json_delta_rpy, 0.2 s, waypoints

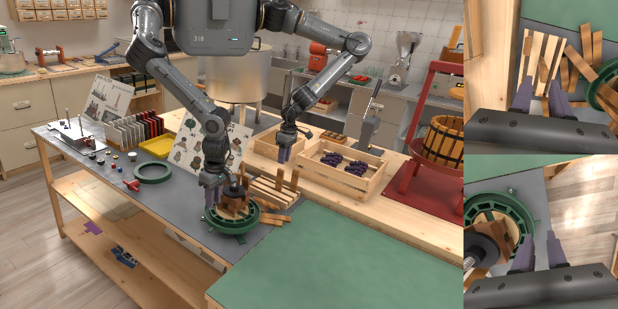R 500 -81 181, 0 -1 -100, 61 -80 1, 24. L 261 266 186, 6 -5 -100, 63 -78 8, 30. Base. Camera 1358 -256 817, -86 23 -46, 23 97 5

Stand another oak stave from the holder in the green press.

{"right": {"position": {"x": -0.2, "y": 0.3, "z": 0.1}, "rotation": {"roll": 0.1, "pitch": -0.1, "yaw": 0.0}}, "left": {"position": {"x": 2.5, "y": -2.2, "z": -7.5}, "rotation": {"roll": 0.8, "pitch": 0.8, "yaw": 0.3}}, "base": {"forward": 0.0, "left": -0.2, "turn_left": 0.0}}
